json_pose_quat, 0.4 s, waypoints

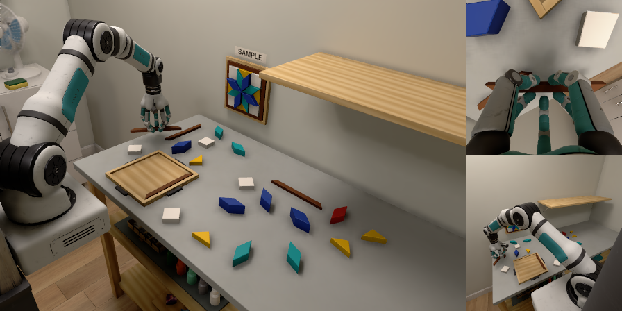R 628 344 61, 0 0 -100, 1 100 0, 31, tips 0 -25 146, 24 -8 146, 13 21 146, -12 17 145, -24 -6 146. Base. Camera -114 -735 722, 64 56 -52, 68 -73 4
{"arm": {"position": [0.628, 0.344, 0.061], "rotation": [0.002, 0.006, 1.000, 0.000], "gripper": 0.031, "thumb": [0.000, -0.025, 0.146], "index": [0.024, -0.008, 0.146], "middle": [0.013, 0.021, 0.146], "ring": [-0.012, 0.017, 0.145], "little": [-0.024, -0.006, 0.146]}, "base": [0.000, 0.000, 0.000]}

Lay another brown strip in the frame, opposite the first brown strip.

{"arm": {"position": [0.597, 0.322, 0.061], "rotation": [-0.002, 0.225, 0.974, 0.000], "gripper": 0.016, "thumb": [0.000, -0.022, 0.145], "index": [0.021, -0.004, 0.144], "middle": [0.014, 0.016, 0.145], "ring": [-0.012, 0.017, 0.144], "little": [-0.020, -0.009, 0.145]}}
